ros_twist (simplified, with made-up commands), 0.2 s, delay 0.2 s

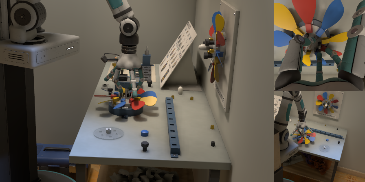R 447 127 85, 0 0 -100, 52 85 0, 42, tips 0 -31 147, 113 -36 130, 16 22 146, -16 22 147, -109 -36 132. Camera 1183 -1358 614, -40 86 -31, 90 43 3

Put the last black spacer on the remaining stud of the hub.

twist: {linear: {x: 0.110, y: -0.058, z: 0.046}, angular: {x: 0.00, y: -0.06, z: -0.16}}
gripper: {position: 0.040}
thumb: {thumb_x: 0.000, thumb_y: 0.000, thumb_z: 0.000}
index: {index_x: 0.000, index_y: 0.000, index_z: 0.000}
middle: {middle_x: 0.000, middle_y: 0.000, middle_z: 0.000}
ring: {ring_x: 0.000, ring_y: 0.000, ring_z: 0.000}
little: {little_x: 0.003, little_y: 0.000, little_z: 0.008}
